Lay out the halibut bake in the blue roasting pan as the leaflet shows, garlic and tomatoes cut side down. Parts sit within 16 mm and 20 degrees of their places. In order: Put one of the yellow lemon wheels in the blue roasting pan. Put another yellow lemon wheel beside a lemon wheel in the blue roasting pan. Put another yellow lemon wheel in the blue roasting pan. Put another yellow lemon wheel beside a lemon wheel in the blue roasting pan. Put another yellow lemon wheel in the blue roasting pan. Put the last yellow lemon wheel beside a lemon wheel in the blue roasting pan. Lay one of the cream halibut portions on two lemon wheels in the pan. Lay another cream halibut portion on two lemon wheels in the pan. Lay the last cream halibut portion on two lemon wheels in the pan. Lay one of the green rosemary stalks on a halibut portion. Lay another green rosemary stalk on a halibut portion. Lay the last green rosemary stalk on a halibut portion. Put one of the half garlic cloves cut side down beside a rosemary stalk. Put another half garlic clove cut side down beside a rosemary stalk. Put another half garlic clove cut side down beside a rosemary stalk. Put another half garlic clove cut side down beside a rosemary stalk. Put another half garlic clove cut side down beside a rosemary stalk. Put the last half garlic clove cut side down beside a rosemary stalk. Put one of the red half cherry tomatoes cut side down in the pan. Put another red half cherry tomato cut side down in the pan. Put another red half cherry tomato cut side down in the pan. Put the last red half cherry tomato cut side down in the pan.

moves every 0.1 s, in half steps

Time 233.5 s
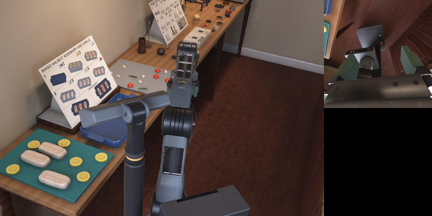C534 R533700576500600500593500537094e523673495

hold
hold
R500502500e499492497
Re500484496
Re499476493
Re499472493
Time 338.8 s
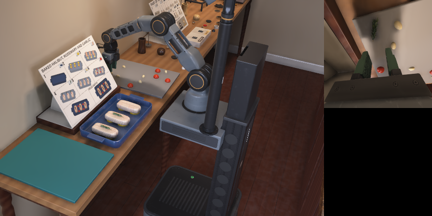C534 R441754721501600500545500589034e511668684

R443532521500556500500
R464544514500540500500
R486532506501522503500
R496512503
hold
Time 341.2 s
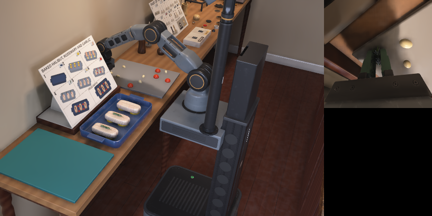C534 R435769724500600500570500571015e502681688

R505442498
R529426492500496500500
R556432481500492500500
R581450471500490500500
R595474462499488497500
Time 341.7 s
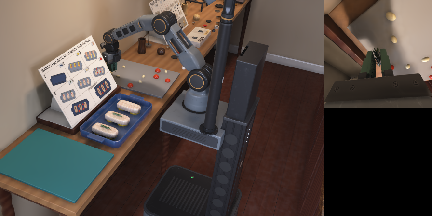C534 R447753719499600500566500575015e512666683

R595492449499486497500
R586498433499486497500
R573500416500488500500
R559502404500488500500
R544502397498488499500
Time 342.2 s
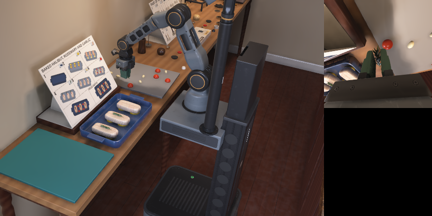C534 R466753698499600501557500582015e527653672

R533500393498486499500
R525500392498486499500
R519500389500488500500
R517502388498488499500
R515504389498488499500
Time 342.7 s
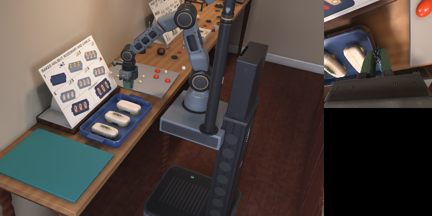C534 R471753670500600500547500588015e535648662

R515510389498486499500
R514518395500488500500
R510530420498492499500
R507540450
R502538479
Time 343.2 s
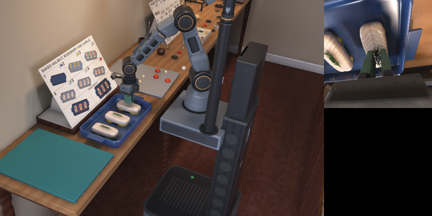C534 R474760650501600500541500591015e533649655

R499528493500500500511
hold
R500504500
R500500500
hold
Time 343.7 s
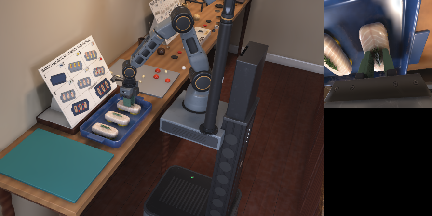C534 R473762649500600500541500591026e530650654

hold
hold
hold
R500476504
R503454517500498500515
R507452548500486500500
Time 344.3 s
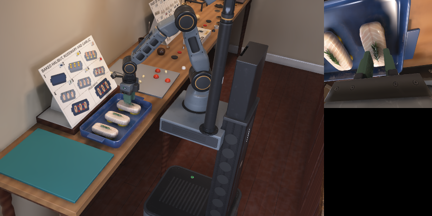C534 R474756652500600500539500592026e534648655

R510468579500472500500
R510484597500462500500
R514492603500458500500
R515498605500456500500
R513500605500456500500
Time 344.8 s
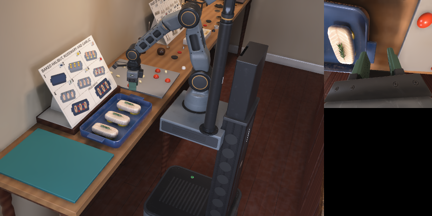C534 R477753677500600499506501600041e539647662

R513500605503456499500
R513502605503454499500
R514502603503454499500
R514506603500456500500
R514512603500456500500
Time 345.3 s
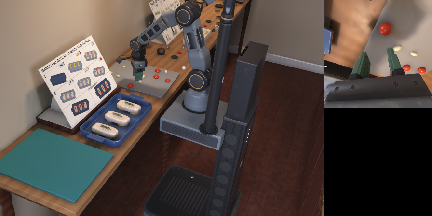C534 R481753704500600499466501594041e538648670

R511520599500458500500
R507532571503466499500
R504542538503478499500
R503532513
R503514504502496501500
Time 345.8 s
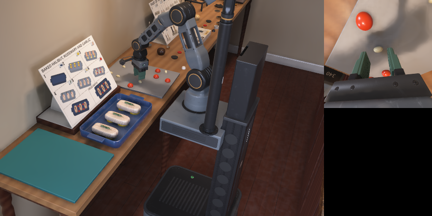C534 R483761716500600500447500585041e532652679

hold
R500500500500500500500
hold
hold
R498522499500498500500
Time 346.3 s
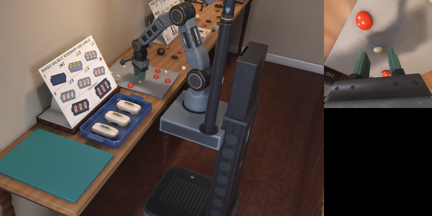C534 R483761716500600500447500585041e532652679

R496542498500494500500
R496546498
R500532500
R501516498
R500504500
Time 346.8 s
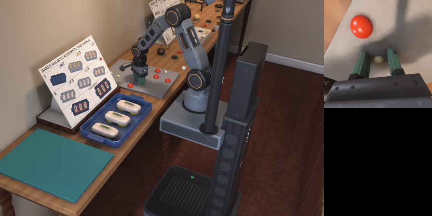C534 R483769716500600500445500583041e527656682

hold
R500498500500500500480
hold
R500500500
hold
hold
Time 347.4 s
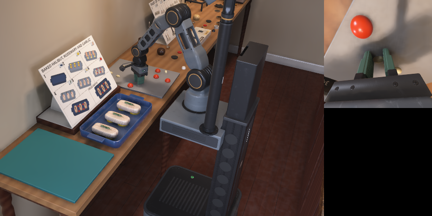C534 R483769716500600500445500583024e527656682

hold
hold
R500500500500500500496
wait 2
R500470500
R498440495500502500500
R489426468500510500500
R476436437500520500500
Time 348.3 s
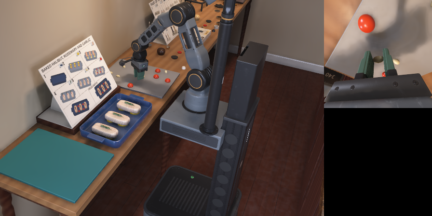C534 R482759714500600500447500585024e532652677

R466456412500526500500
R463476399500526500500
R461490394498526499500
R459498393498528499500
R459500393499528502500
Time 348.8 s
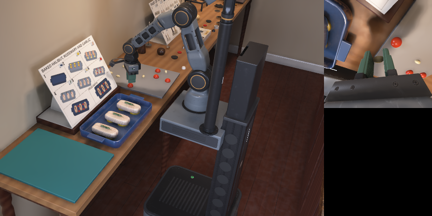C534 R472753688500600501469500595024e534649667

R460502391499528502500
R460502391498528499500
R457502392498528499500
R457502392499528502500
R459500393499528502500
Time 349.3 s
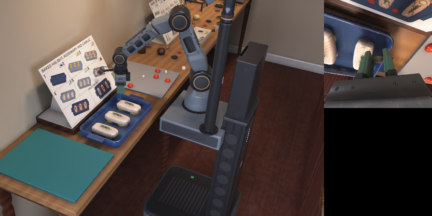C534 R461753661500600501494499600024e528651658

R459500393498528499500
R457502392498528499500
R458502390499528502500
R458502390499528502500
R458502390499528502500
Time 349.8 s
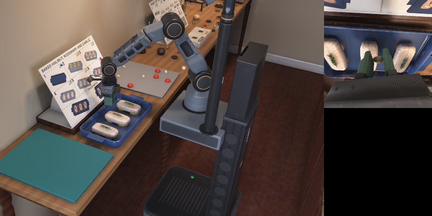C534 R450753633500600501519499598024e519656648

R457506392498528499500
R459510393498528499500
R461518398499526502500
R468532420499518502500
R479542447
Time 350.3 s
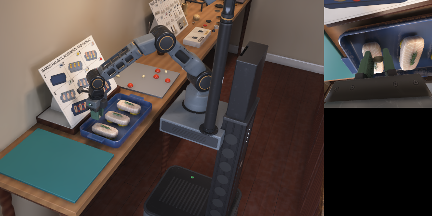C534 R440756607500600501540499592024e509667635

R489540477
R497528492500500500511
R500514500
R500506500
hold
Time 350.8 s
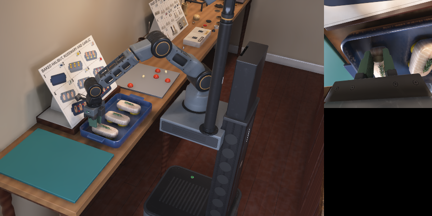C534 R438762604500600500541499591024e506671633

hold
hold
hold
hold
R503474508
R507452521499498502506
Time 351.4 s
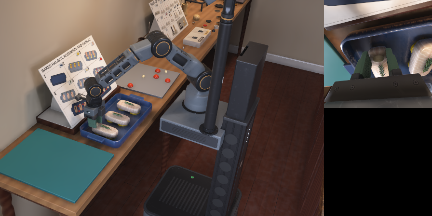C534 R438761604500600500541499591035e507670634

R518450554499486502500
R530468584500472500500
R536484603501464498500
R538492608501462498500
R538498608501460498500
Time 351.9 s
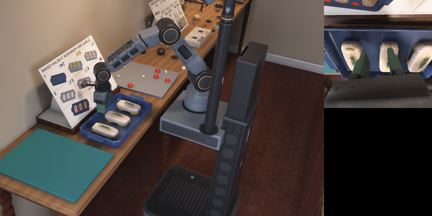C534 R446753625500600500518500598041e516659644

R538500608500460500500
R539500606500460500500
R537500605501460498500
R536500607501460498500
R534500608501460498500
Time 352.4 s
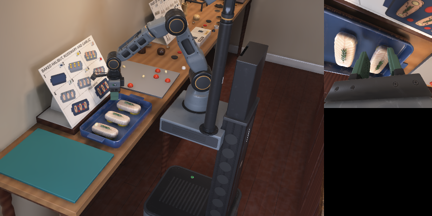C534 R456753652500600499482501598041e524653655

R531500609502460501500
R528502610502460501500
R524500610500460500500
R518500612501460498500
R511500613503460499500
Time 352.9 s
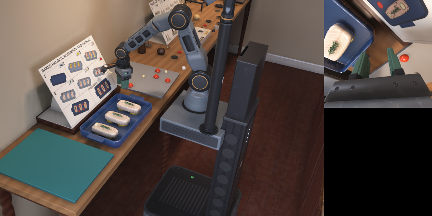C534 R464753681500600499449501586041e529651665

R504500614502458501500
R493500613500460500500
R483502612501460498500
R468502609503460499500
R458504607502460501500
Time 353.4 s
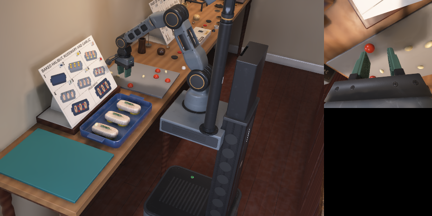C534 R462753709500600500421500562041e524656676

R452508606500460500500
R454518598500462500500
R465534570502470501500
R481544539502480501500
R492534516502490501500
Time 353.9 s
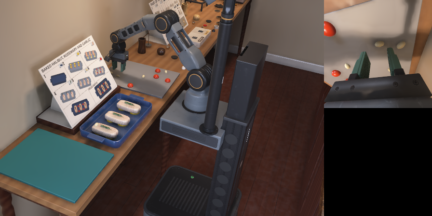C534 R453759730500600500407501537041e514667689

hold
hold
R498500499500500500500
hold
R500500500
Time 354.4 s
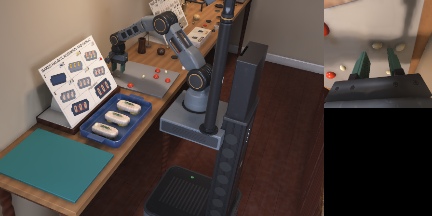C534 R453761731500600500406500535041e513668689

R500502500
R501522498500498500500
R499542497
R499544497500498500500
R499530497
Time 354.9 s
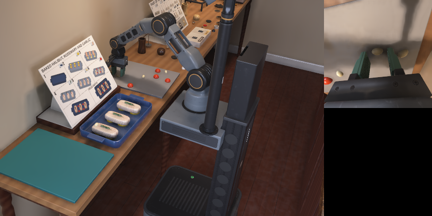C534 R453767730500600500406500534041e511671690

R501516498
hold
hold
R500498500500500500480
hold
hold
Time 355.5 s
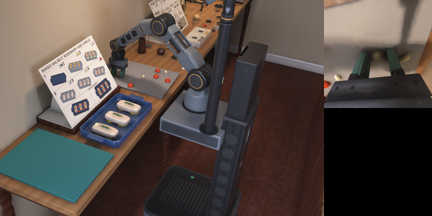C534 R453769730500600500406500534040e511672691

hold
hold
hold
hold
hold
R500472500500500500496
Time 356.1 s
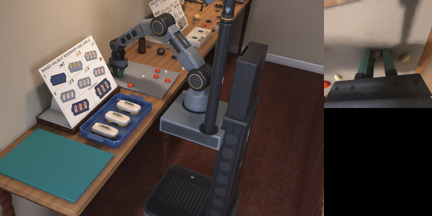C534 R453769730500600500406500534024e511672691

R502444496500502500500
R513426473500514500500
R526432444500526500500
R537452420500534500500
R544474406500536500500
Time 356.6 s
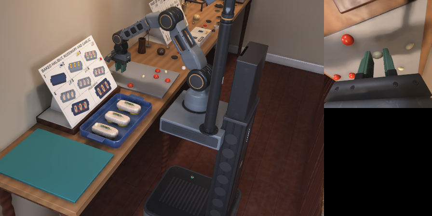C534 R458754717499600501414499551024e519660682

R543492399498538499500
R539498394498538499500
R533500393498538499500
R526500393498538499500
R517500388498540499500
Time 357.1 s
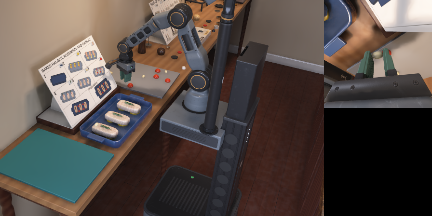C534 R466753690500600500436500577024e529651669

R511502387500540500500
R507502387500538500500
R506500389498538499500
R502500387498538499500
R499502388498538499500
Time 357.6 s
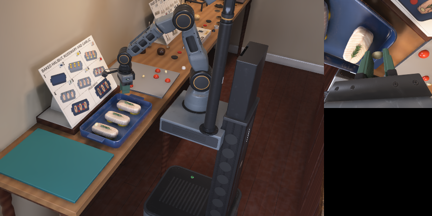C534 R467753661500600501466499594024e532649659

R496502386500538500500
R493500387500538500500
R493500387498538499500
R491502386497538501500
R491502386497540501500
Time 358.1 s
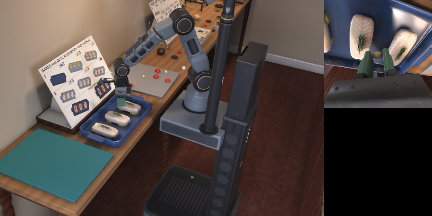C534 R465753632500600501500499600024e530650650

R491502386500540500500
R491502388500538500500
R491504388499538502500
R491510386497538501500
R493518392498536499500
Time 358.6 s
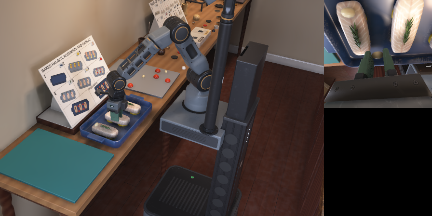C534 R462754603500600500534500594024e524655638

R493532419498524499500
R496542449
R498538477
R498526490499500502511
R498512499
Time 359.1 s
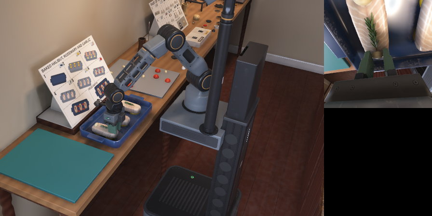C534 R461762593500600500541500591024e519662630

hold
hold
hold
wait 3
R503476508
R504454520500500500506
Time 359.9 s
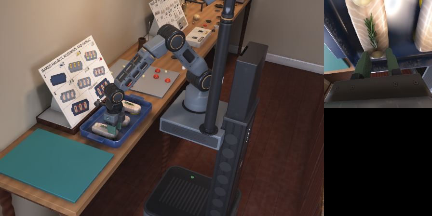C534 R461761594500600500541500591035e520661631

R509452554500498500500
R513468587
R515482605500498500500
R518492609500496500500
R520498608501496498500
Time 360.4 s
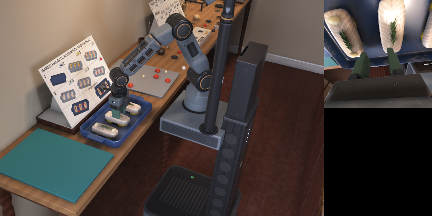C534 R465753615500600499539501592041e528653642

R519500610501496498500
R518500609502496501500
R518500609502496501500
R518500609501496498500
R517500611501496498500
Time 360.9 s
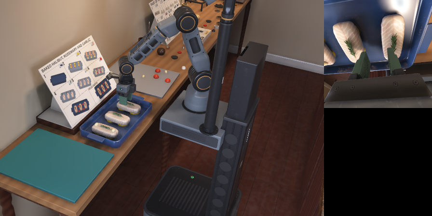C534 R470753643500600499536501593041e535648653

R518500612502496501500
R519500610502496501500
R518502609503496499500
R517502611501496498500
R517500611500496500500
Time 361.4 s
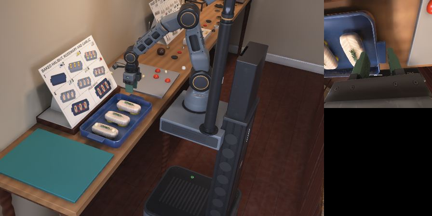C534 R475753671500600499532500595041e538647661

R517500611502496501500
R517500611502494501500
R517500611
R517500611503496499500
R517500611503496499500
